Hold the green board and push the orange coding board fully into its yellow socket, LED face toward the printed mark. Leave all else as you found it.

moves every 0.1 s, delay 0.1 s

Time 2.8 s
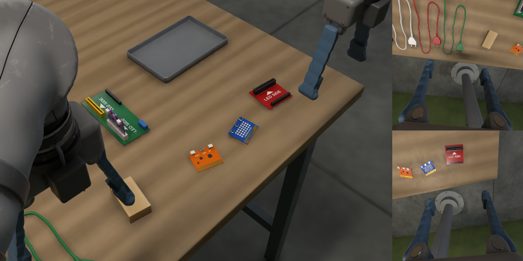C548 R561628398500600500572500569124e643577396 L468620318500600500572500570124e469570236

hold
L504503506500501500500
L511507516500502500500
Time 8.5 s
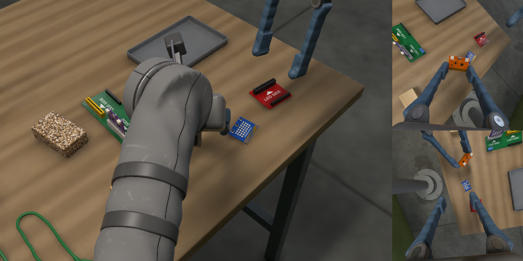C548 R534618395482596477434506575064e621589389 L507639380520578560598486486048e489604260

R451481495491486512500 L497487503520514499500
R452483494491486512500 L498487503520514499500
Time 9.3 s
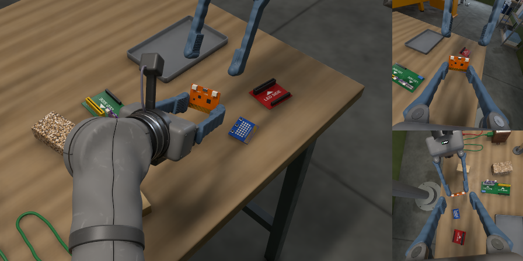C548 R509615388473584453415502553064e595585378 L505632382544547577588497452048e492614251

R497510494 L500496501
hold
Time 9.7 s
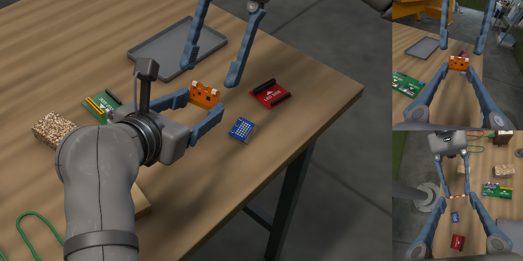C548 R508619386472583453415501552064e595588376 L505630382547542578585500448048e493616251

R500500500
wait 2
R498505497
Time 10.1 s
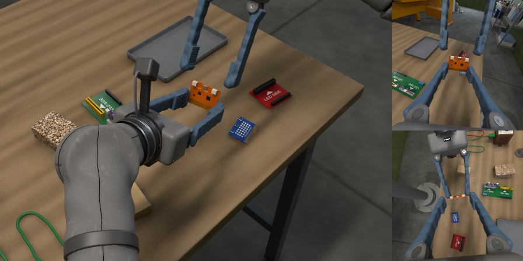C548 R508619386472583453415501552064e595588376 L505630382547542578585500448048e493616251

R497510494501500500500
R496513492
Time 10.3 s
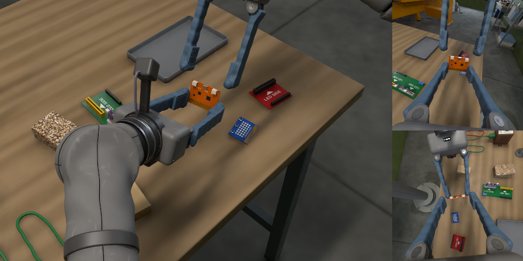C548 R508619386472583453415501552064e595588376 L505630382547542578585500448048e493616251

R496512493
R497509494
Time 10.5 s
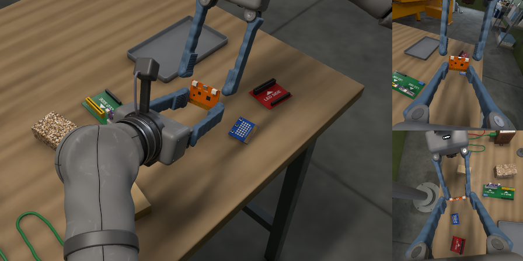C548 R507622385472584453415500552064e595590375 L505630382547542578585500448048e493616251

R497508495
hold
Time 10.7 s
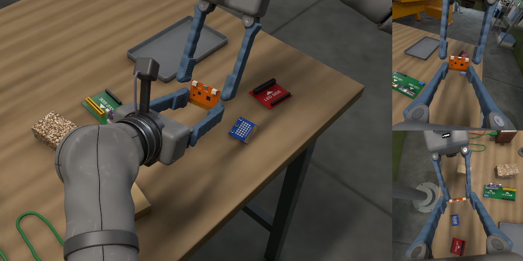C548 R506623384472584453415500552064e595591375 L505630382547542578585500448048e493616251

hold
hold
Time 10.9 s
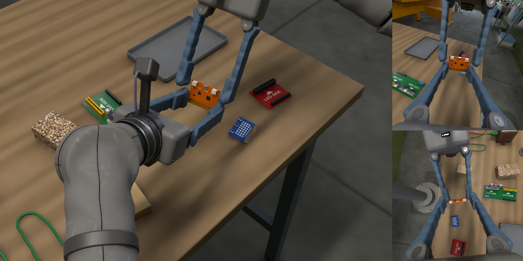C548 R506624383472584453415500552064e595592374 L505630382547542578585500448048e493616251

R500500500500500500474
hold
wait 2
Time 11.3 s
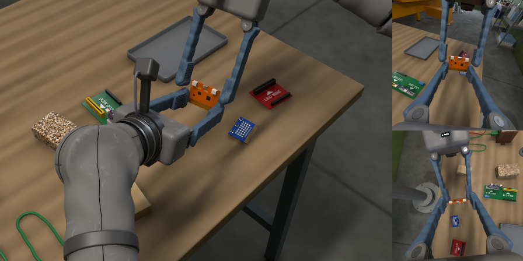C548 R506624383472584453415500552064e595592374 L505630382547542578585500448048e493616251

hold
hold
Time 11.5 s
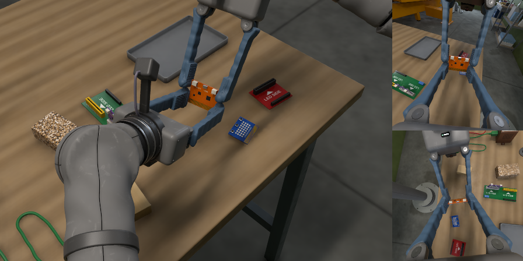C548 R506624383472584453415500552051e595592374 L505630382547542578585500448048e493616251

hold
hold
L500500500500500500527
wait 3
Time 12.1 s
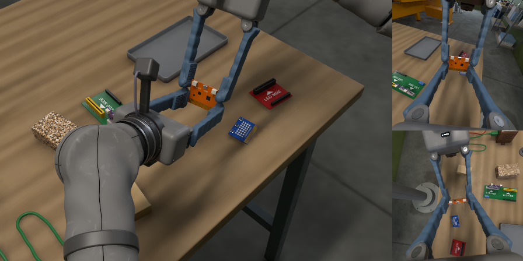C548 R506624383472584453415500552051e595592374 L505630382547542578585500448048e493616251

hold
hold
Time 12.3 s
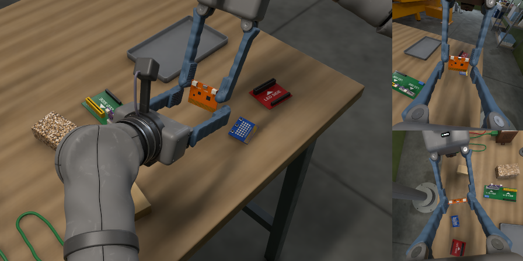C548 R506624383472584453415500552051e595592374 L505630382547542578585500448075e493616251

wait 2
L496501494499499500500
L490501484498496500500
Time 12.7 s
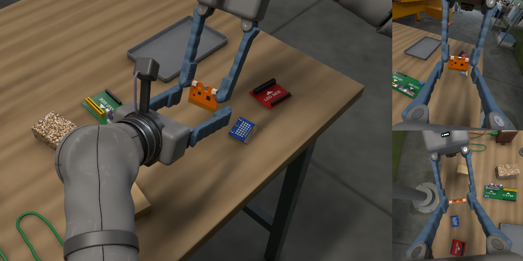C548 R506624383472584453415500552051e595592374 L505630382547542578585500448075e493616251

L482503478496492499500
L477504477493487499500
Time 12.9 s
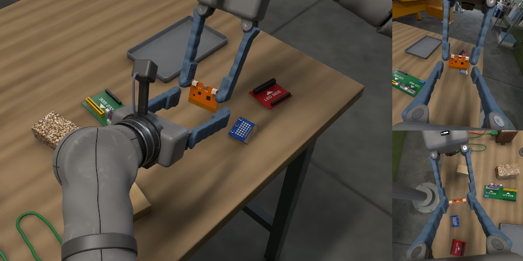C548 R506624383472584453415500552051e595592374 L504631380546543578586500449075e492616249

R501502503501502499500 L475505486491483499500
R502505509503504497500 L478505498490481499500
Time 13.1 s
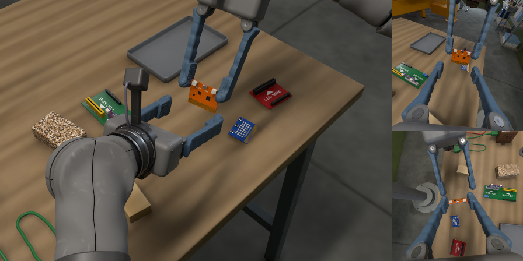C548 R506624383472584453415500552051e595592374 L500631376541545579589498455075e491616244

R504510517506507495500 L481505508489480499500
R505514524509510493500 L482505514489480499500
